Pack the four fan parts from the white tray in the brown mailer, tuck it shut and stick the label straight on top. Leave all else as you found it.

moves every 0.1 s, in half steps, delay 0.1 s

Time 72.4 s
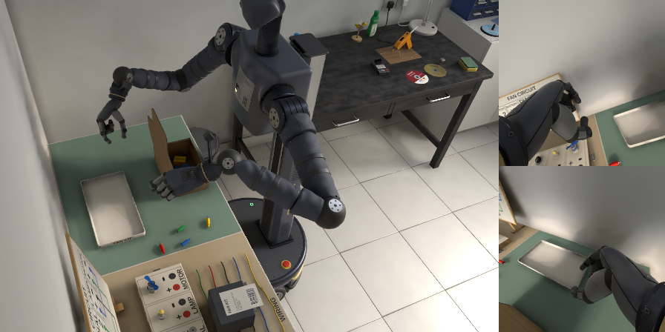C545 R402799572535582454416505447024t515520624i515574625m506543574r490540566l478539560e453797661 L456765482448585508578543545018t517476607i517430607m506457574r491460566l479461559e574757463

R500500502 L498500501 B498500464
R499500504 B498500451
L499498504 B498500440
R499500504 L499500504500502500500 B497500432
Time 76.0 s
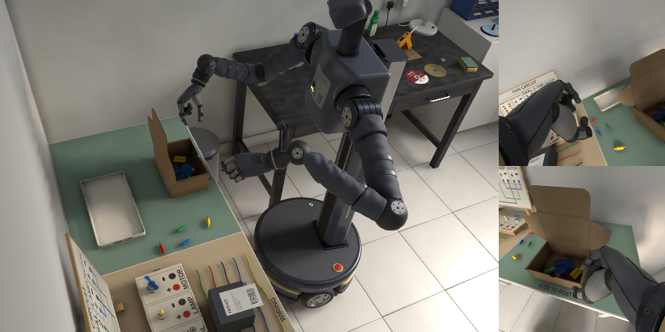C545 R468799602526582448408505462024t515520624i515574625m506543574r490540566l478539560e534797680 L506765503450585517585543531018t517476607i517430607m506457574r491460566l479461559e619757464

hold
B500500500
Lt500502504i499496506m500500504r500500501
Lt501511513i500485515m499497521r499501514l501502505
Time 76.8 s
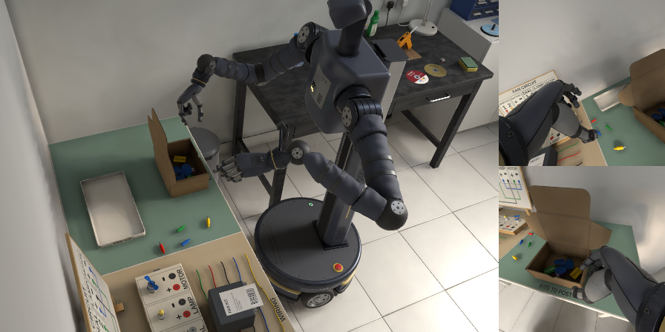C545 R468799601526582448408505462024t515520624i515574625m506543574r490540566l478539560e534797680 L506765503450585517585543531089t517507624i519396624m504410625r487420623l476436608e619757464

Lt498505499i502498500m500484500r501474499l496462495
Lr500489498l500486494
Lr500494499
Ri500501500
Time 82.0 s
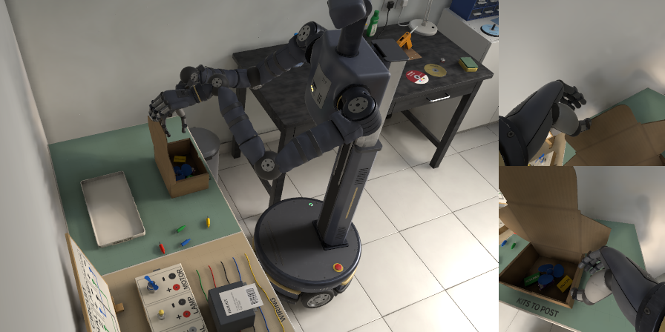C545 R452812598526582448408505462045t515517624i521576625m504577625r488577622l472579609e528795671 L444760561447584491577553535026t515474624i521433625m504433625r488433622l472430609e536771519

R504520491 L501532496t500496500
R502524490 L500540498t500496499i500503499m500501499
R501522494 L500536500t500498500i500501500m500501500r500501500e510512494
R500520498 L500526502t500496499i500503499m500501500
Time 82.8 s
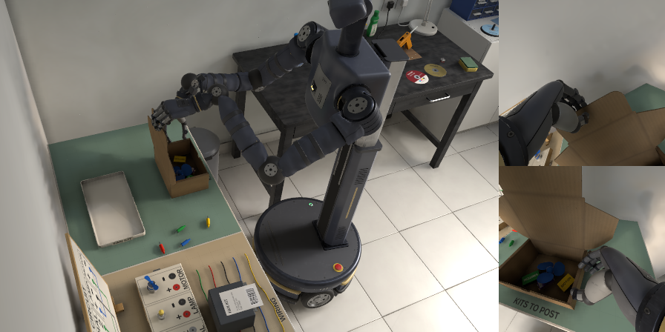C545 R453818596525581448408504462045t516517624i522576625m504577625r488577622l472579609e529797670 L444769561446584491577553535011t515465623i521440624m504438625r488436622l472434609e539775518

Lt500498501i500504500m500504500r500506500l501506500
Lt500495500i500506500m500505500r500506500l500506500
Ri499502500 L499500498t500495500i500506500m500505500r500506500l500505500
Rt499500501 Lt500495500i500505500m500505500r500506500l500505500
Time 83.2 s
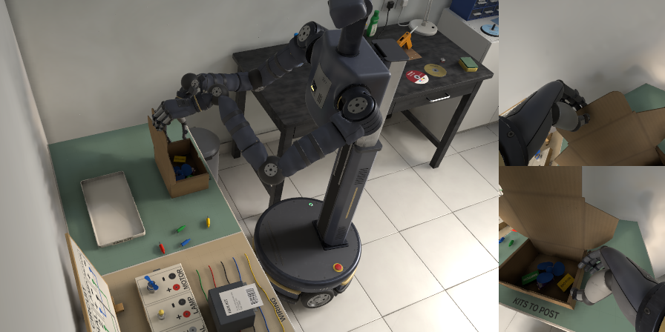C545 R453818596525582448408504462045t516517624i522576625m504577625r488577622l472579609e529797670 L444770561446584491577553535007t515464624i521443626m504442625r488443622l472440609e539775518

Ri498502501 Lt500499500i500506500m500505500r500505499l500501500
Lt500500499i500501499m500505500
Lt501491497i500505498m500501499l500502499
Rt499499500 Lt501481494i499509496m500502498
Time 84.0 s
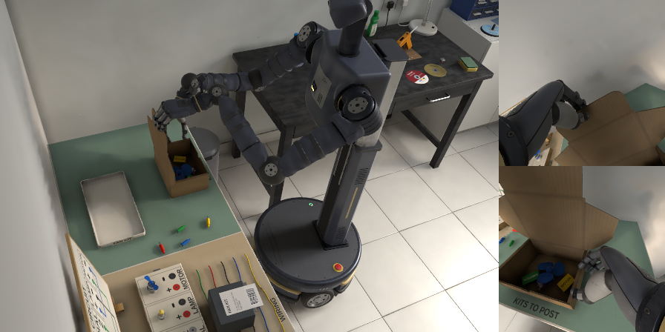C545 R453817596525582448408504462045t515517625i521576625m504577625r488577622l472579609e529797670 L444770561447584491578553535000t516461624i521447625m504447624r488447622l473443609e539775518

Lm500504498
Ri499503500 Ll501503499
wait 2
L496500499
L495500497
hold
L498500500500498502500
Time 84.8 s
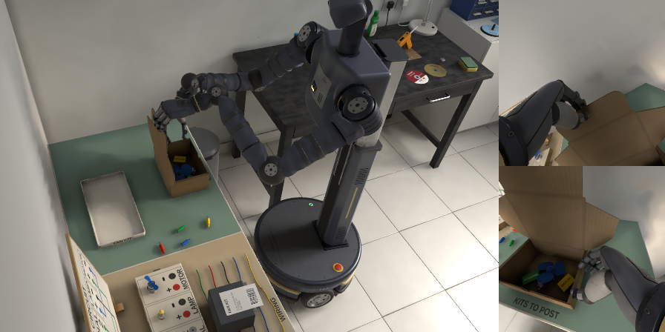C545 R453817596526582448408505462045t515517625i521577625m504577625r488577622l472579609e529797670 L444770560447584492578552535000t516462624i521447625m504447624r488447622l473443609e539775518

L498500500
hold
hold
Rt499498499 L502500500500500502500
L507502504499500506500
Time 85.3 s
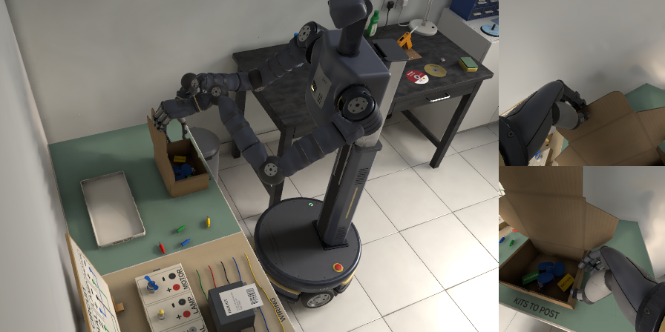C545 R453817596526582448408505462045t515517624i521576625m504577625r488577622l472579609e529797670 L444770561446584491577553535000t516462624i521447625m504447624r488447622l473443609e539775518

L515504506496498509500
R502512500t499499500 L518506509496498509500
Ri500504500 L518508509495498513500
Rt500500501 L520512509492500515500
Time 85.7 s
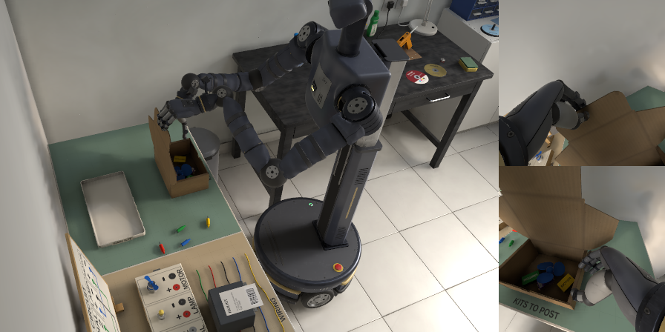C545 R453818596525582448408504462046t515516624i521577625m504577625r488577622l472579609e530797670 L448770562440579488573560533000t516461624i521447625m504447624r488447622l473443609e541778517

Rt500499501 L522518510491500518500m500503499
Rt500504500i500499500m500499500 L524526510491498520500
Rt500508499i499495500m500498500 L526534511490498522500
Rt500509499i499494500 L524544510488498524500e529530491
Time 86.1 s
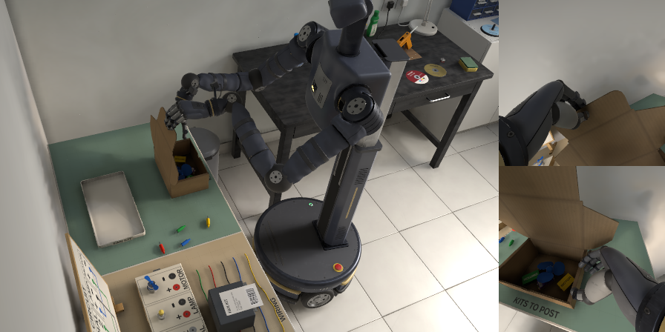C545 R453818596525582448408504462043t515519624i522578625m504576625r488577622l472579609e529797670 L454772565429568483563573528000t516460624i521446626m504446625r488447622l473442609e546784516

Rt500506500i499495500 L520554509488498526500t501482493m500505498r500505498e531530491
Rt500494501i499500500m500501500 L517564508487498528500e532532495
Rt500491501 L511568505488500526500
Rt500490501 L508566502488500524500
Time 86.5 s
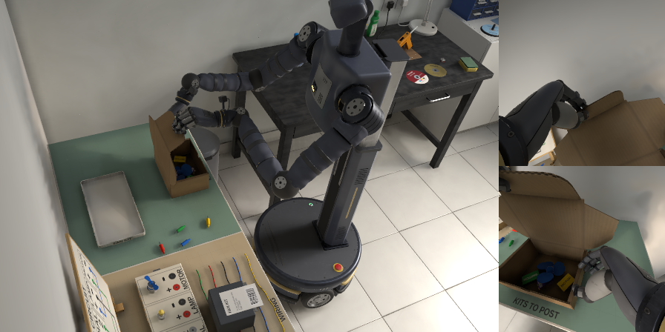C545 R453818596525582448408504462038t515523624i521576625m504576625r488577622l472579609e529797670 L458780567416550477546586521000t515460624i521447625m504446625r487446622l474445609e552789514

Rt500490501 L502560500490500522500
Rt500490501 L498556500491500520500
L495552497495500513500
Rt500492500 L493548496498500508500t502479491i499510496l499499500
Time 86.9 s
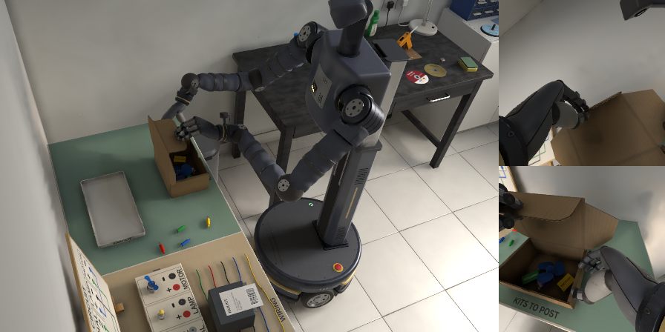C545 R453818596525582448408504462044t515517624i521577625m504576625r488577622l472579609e529797670 L459788567409533474530594513002t515463625i521447625m504444625r487445622l474445609e555793516

L491538496500500502500t502477491m501506498
hold
Ri499501501
Rt500499500 Li499510496m500509497
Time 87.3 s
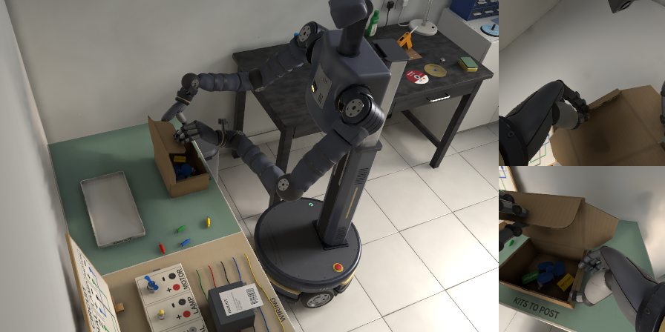C545 R453818596525582448408504462050t515512624i521577625m504576625r488577622l472579609e529797670 L458790567408529473526596511004t515464625i521447626m504442626r487444623l473445609e555793517

Rt500501501 Lt502480493i499509497m500508497r501507497
Rt500504500 L497512497507502489500t501491498i499504499m500504499r501503499
Rt500505500 L499504498510502486500t500501500i500499500m501500500r500499500
R499510498t500506499 L498486500511500480500t500501500i500498500m500498500r500498500l500498500e496492491
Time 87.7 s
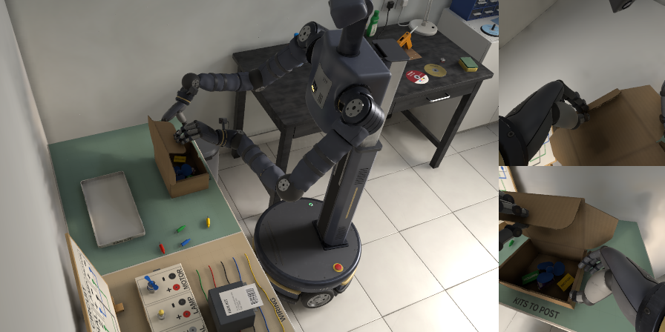C545 R453817596525582448408504462048t515514624i521576626m504576625r488577622l472579609e530797670 L459790567409533474530594513007t515465626i521445626m504442626r487443623l473445609e556794516

R500508500t500505500i499502500 L500466500512500476500t500498500i500501500m500501500r500501500l500501500
R497498505 L500450500513500472500t500500499i500501500m500499500r500499500l500499500
R494484515t500502500i499498500m500498500r500497500l500496500 L502444499513500472500t500504500i500497499m500496500r500496500l500495500
R484460525497500497500t500505500i500495500m500495500r500495500l500493500 L509440496513500472500t500512499i500485498m500488499r501490499l500487500
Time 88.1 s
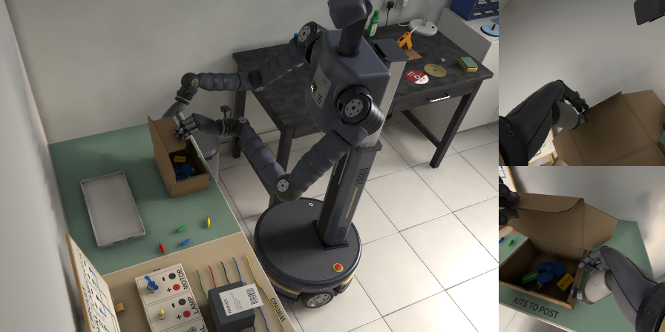C545 R452816597526582449408505462043t515518624i520577626m504576625r488577622l472578609e529797671 L459781567417551477547586521009t515466625i521444626m504440626r487441623l473442609e554791515

R473440535492498498500i501494500r500495500 L521440491512500474500i500482499m500490499r501492499l500489501e483480492
R460432544488498499500t500504500i501495500m500495500r500495500 L529448474516504477500i500490499r500492499l500490500e494480476
R450428554484498498500m500499500 L529460456521506480500t500502500i500499500m500499500e510486459
R441440558483498496500t500508499i500495499m500498500 L526480434525508481500e530494444
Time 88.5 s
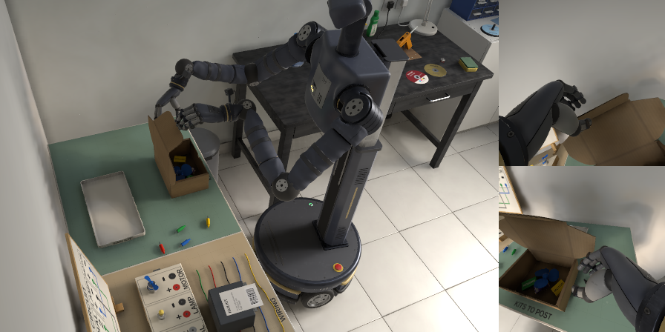C545 R444802606527577442408503460032t515523624i521570626m504570625r488570622l472572609e523790674 L465771562427567486561573529031t515476624i521429625m504430625r487431622l473429609e553788510

R432456558481498495500t500501500i500498500m500499500 L522496419529510484500r500499500e549496427
R427480536480498497500i500501500 L520506410532512485500e563494419
R429500505480498497500 L518510410534512486500e569488418
R442510476484500498500 L517524416534512486500e574486425
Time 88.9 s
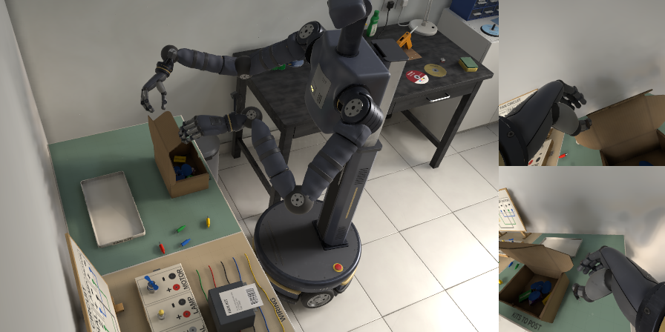C545 R430797613531566432409500458030t515525624i521569625m504569625r488570622l472572609e513781670 L470772545435575508572558539030t515476625i521431625m504431625r487430622l473428609e565786494

R457512459488500497500 L514538419534512486500e578484433
R474510465492500498500 L514550425534510486500e581484439
R488506483 L513560431534510486500
L509564436534512486500
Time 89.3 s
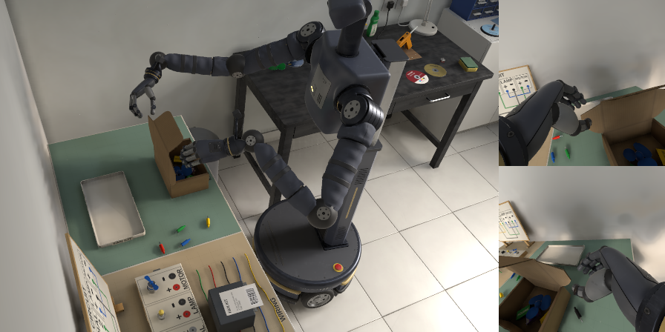C545 R423798607532561428409498458030t515524624i521569625m504569625r488570622l472572609e508775662 L473782530445577533581539545030t515476625i521431625m504431625r487430622l473428609e581782481

L502560441534512486500
L490552450534510486500
L475546461532510485500
L463538473532510485500
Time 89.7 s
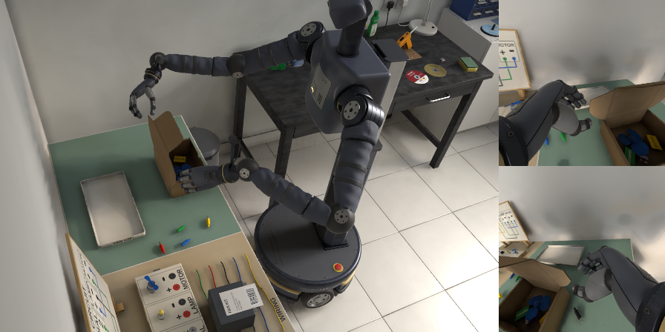C545 R423798607532562428409498458030t515524624i521569625m504569625r488570622l472572609e508776662 L471793520456571556587518545030t515476625i521431625m504431625r487430622l473428609e588777475

L460532480530510487500
L466522486525508490500
L478514490518504492500
L489506495509502496500
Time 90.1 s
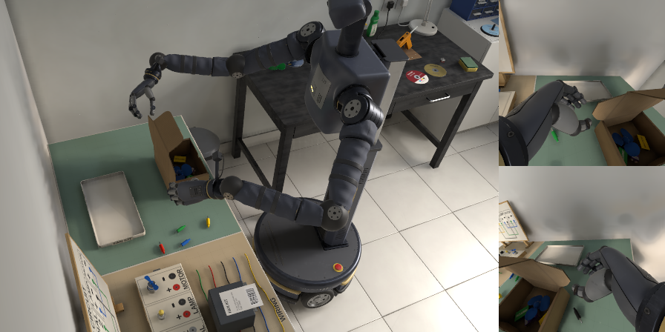C545 R423798607532562428409498458030t515524624i521569625m504569625r488570622l472572609e508776662 L464798517465562570591503542030t515476625i521431625m504431625r487430622l473428609e582775475

hold
hold
hold
hold
hold
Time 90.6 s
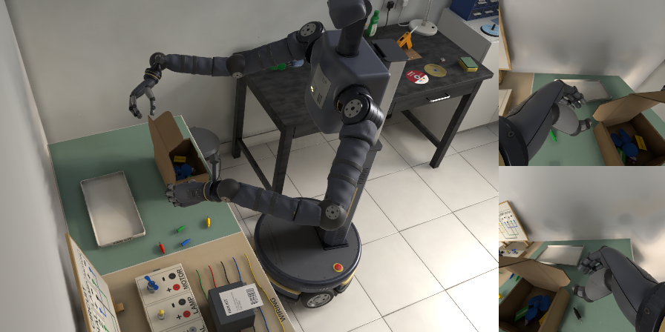C545 R423798607532562428409498458030t515524624i521569625m504569625r488570622l472572609e508776662 L464798517466562571591502542030t515476625i521431625m504431625r487430622l473428609e581775475

L502502500e501494496
L503500503
hold
hold
hold
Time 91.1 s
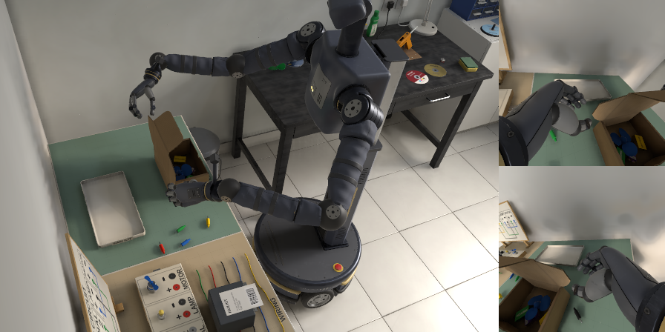C545 R423798607532562428409498458030t515524624i521569625m504569625r488570622l472572609e508776662 L464798517466562571591502542030t515476625i521431625m504431625r487430622l473428609e581774475

R505500487 L493500511
R513498472t500504500i500496500m500496500r500496500l500496500 L488500526500500498500t500496500i500503500m500504500r500504500l500504500
R521498456t500503500i500498500m500499500 L479498542t501495499i500501500m500501500
R523500450t500508499i500496499m500499500 L477498550t501491498i499503499m500502499
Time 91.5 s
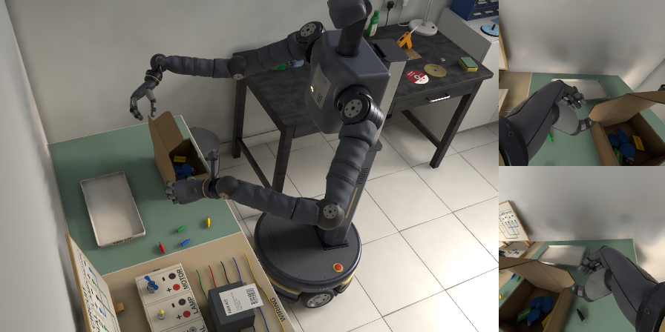C545 R426798601532562428409498458025t515527624i521567625m504567625r488567622l472569609e510778660 L462798522466562571591502542025t515473624i521432625m504433625r487433622l473431609e578775477

R521500456t500501500i500499500 L480500547t500499500i500499500m500501500
R516500467t500504499i500497500m500498500 L486500534t500497500i500501500m500502500
R509500482t500499500i500501500m500500501 L492500517t500494499i500503500m500502500
Rt500504499i500498499m500499499 Lt500501500i500499500m499500500
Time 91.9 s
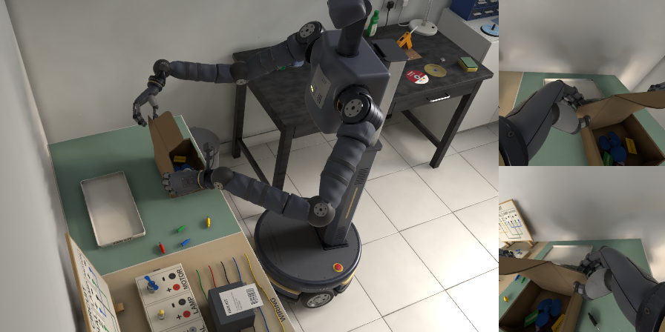C545 R429798594532562428409498458020t515531624i521565625m504567625r488566622l472568609e512782658 L458798530467562571591501542018t515468624i521434625m504435625r487434622l473432609e573778481

Rt500498501i500501500m500499500 Lt500504501i500501501m500500501
Rt500501501i500497501m500495500r500495500l500496500 Lt499500501i500502501m500504500r500505500l500504500
Rt500502501 Li500504500m500505500r500506500
Rt500504500i500495500m500495500r500494500l500495500 Lt500496500i500506500m500506500r500506500l500504500
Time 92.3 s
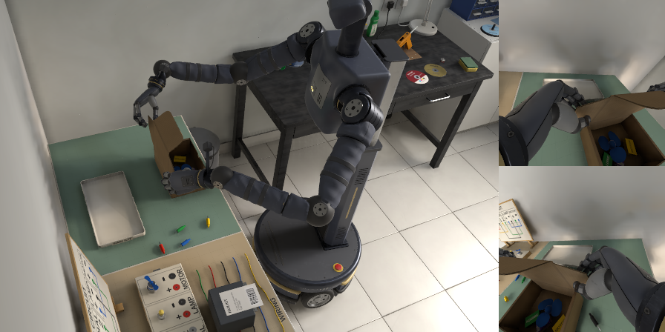C545 R429798594532562428409498458016t515531625i521563626m504563625r488562622l472565609e511782658 L458798530466562571591502542016t515468624i521436626m504438625r487438622l473435609e573778481

Rt500505500i500494500m500495500r500494500l500496500 Lt500496500i500506500m500505500r500506500l500504500
Rt500505500i500494500m500495500r500494500l500496500 Lt500496500i500505500m500506500r500506500l500504500
Rt500504500i500494500m500495500r500494500l501496500 Lt500496500i500506500m500506500r500506500l500504500
Rt500505500i500493500m500495500r500494500l501496500 Lt500496500i500506500m500506500r500506500l500504500
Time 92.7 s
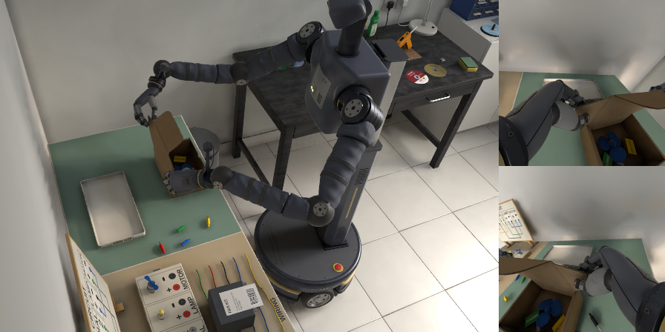C545 R429798594532562428409498458004t515537625i521556626m504557625r488555622l472560609e511782658 L458798530466562571591502542004t515463624i521443626m504445626r487445622l473440609e573778481

Rt500505500m500495500l500496500 Lt500496500i500506500m500505500l500504500
Rt500502500i500497499m500499500r500498499l500494500 Lt500499499i500502499m500501499r500505499l500506500
Rt500506497i499496498m500500499r500497499l500493500 L500500502t501494498i500503499m500501499r501502499l500508500
Rt501511495i499495497m500499498 Lt501489496i500504498m500502498r501502499
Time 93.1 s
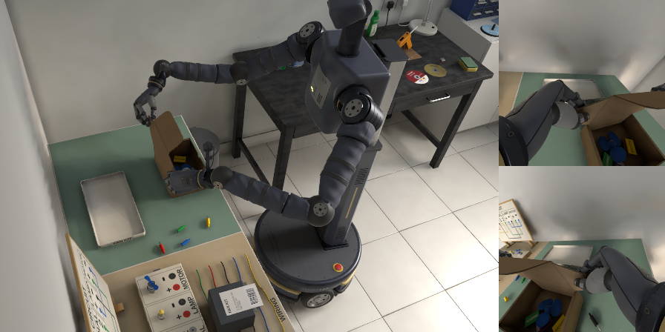C545 R429798594532562428409498458000t515537625i521551626m504554625r487552622l472553609e511782658 L458798530466562571591502542001t515463624i521447625m504447625r487449622l473447609e573778481

Rt501514495i499496498 Lt501487496
R502500500500502498500i500497498 Lt501488496i499504498m501503498
R506500501500508498500i500496498 L505500503500494500500i499505498m501504498l500501500
R510500502500516500500t501512496i500496498r500498499 L511500507502484500500
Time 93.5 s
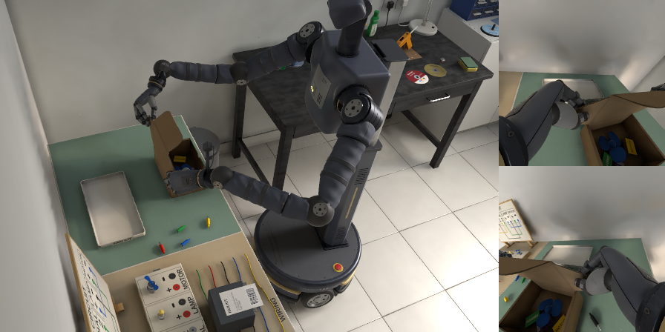C545 R429798594530562427408499461000t515538625i521551626m504553624r487551622l472550609e512783659 L458798530465562570590502543000t515461624i521447625m504448625r487449622l473450609e574779481

R517500506500526500500 L516500510502474500500m500504499
R521500505498534500500 L518500513500466500500
R524502504498536500500 L519500517500462500500e514548536
R524502502498536500500 L516502518502462500500
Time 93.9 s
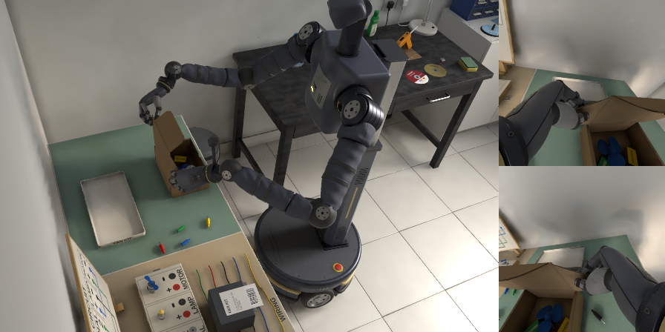C545 R432798595513561422402499482000t515538625i521551626m504553624r487552622l472550609e522792664 L462798531450562561578502562000t515461624i521448625m504448626r487448622l473451609e578787486

R525502498498538500500 L516502520502462500500
R526502494498538500500 L515502522502460500500
R529502493498536500500 L513502524502460500500
R528502488498536500500 L512502526504462501500
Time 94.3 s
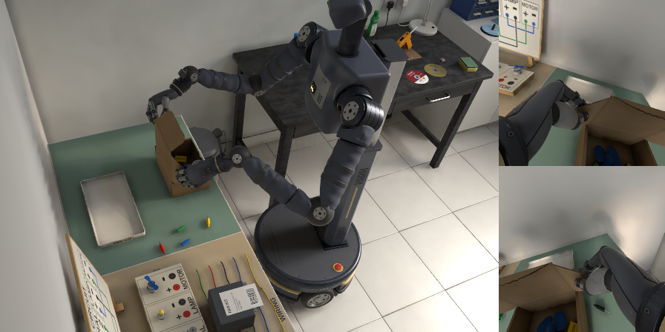C545 R436798596491561421401499510000t515538624i521551626m504553624r487552622l472550609e532801664 L464798534435561545558502581000t515461624i521448625m504448626r487448622l473451609e578797498

R528502486499536498500 L509502529502462500500
R527504482499538498500e543528459 L507502531502462500500e477528570
R528504480498538500500e538522464 L504504534502462500500e474522572
R528504476498536500500e534518463 L504504536502462500500e469516575
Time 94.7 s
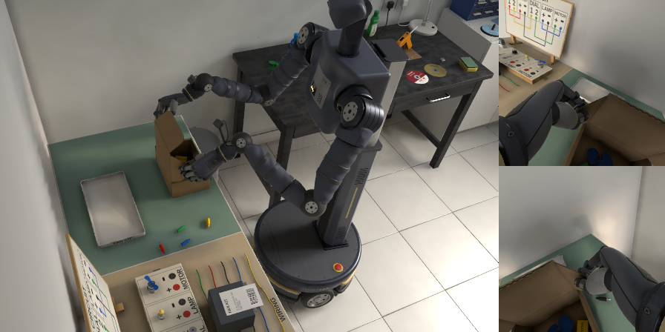C545 R441798594470560426407499537000t515538624i521552626m504553624r487550622l472550609e542807656 L466798539424560526533501594000t515461624i521446626m504448625r488450622l473451609e574803512

R527504472498534500500e526514459 L499504539502464500500e462506565
R527504467500532500500e520510460 L494504540502466500500e456496553
R525506467498526500500e515506471 L495506538501474502500e463494549
R526512471498520501500e512504486 L499512537500480502500e479500544
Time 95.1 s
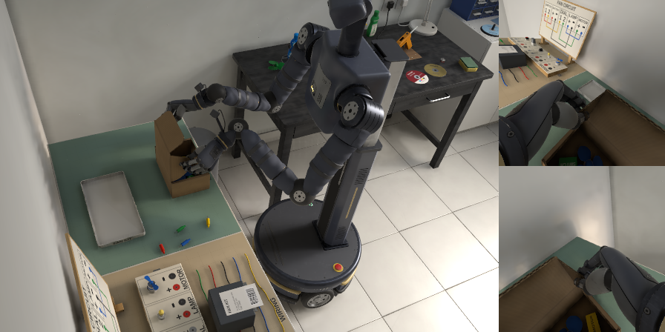C545 R446799590452559435419500559000t516538624i521554627m504553624r487549621l472550609e547809649 L466799545419558507509500600000t516461624i521444626m504448626r488451621l473451609e567804524

R529522482498510501500e513506515 L510522533501490502500
R532532494496500501500e515506539 L522532530501498504500
R533542500496496501500e518506552 L525542525501504504500t498491497m500505497r500501500
R531548501496496501500e518504554 L524546520501504504500
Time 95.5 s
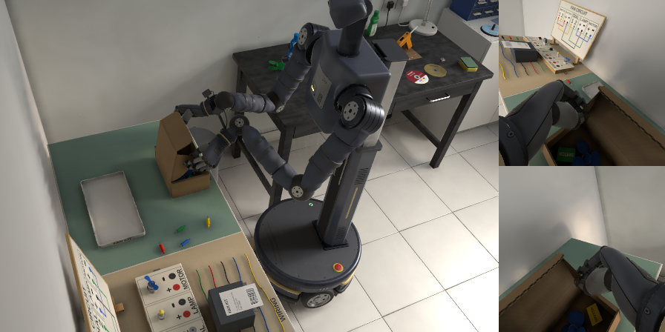C545 R452803591446555436423499564001t516539624i521557627m504553624r487549621l472550609e550811656 L470803549417555502503501600002t516461624i521441627m504446626r488451621l473451609e570806528

R522550501496496499500t499510497i499490496m500499500r501499500e513500546 L521548515501502502500
R516548502497498497500e515502530 L516544512501502502500
R508536502499500498500e513502514 L509532506502500500500
R502524500500502498500 L504520501502498499500
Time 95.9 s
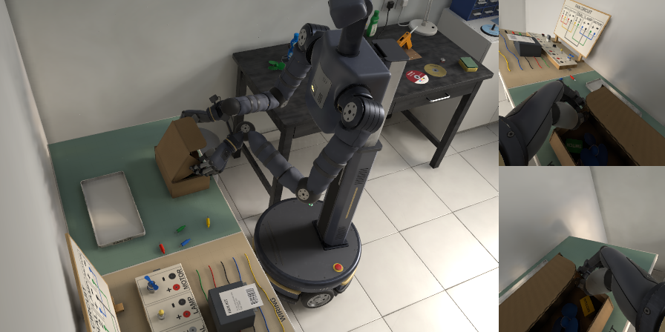C545 R456810593444552435424500565001t515538624i521556627m504553624r488548621l472550609e554812662 L475810551415552500501501600001t515460624i521442627m503446626r488452621l473451609e575808528

L500510500
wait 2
Lt501494498i499508497m501504498r500501500
Rt501509498i499492497 Lt500498499i500503499m500501499r500501500
Rt501508498i499493497 Lt500501500i500499500m500499500r500499500l500499500
